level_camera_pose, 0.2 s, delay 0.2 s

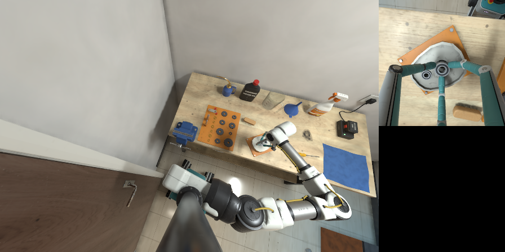R 519 1038 267, 1 100 0, -74 1 67, 30, tips 0 -21 199, 19 11 199, -18 10 199. Base. Camera 1095, -1 93 36, 100 1 0
R630759317501600500426501567030t500500500i500500500m500500500 B500500500

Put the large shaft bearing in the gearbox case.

R630763317500600500426500567015t500512497i486491495m513492495
